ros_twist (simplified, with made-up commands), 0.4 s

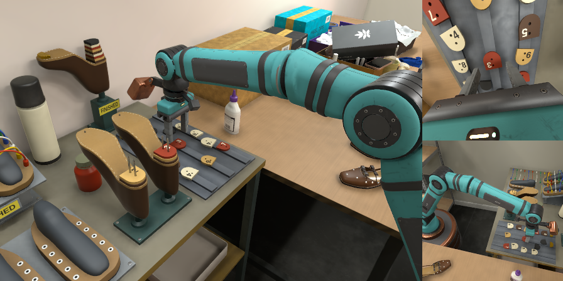R 870 -372 58, 0 0 -100, 26 96 0, 57. Base. Camera 489 389 622, 27 -77 -57, -93 -35 3

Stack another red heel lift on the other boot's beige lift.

twist: {linear: {x: 0.000, y: 0.003, z: 0.000}, angular: {x: 0.00, y: 0.00, z: 0.00}}
gripper: {position: 0.057}
cmd_vel: {linear: {x: 0.000, y: 0.000}, angular: {z: 0.000}}
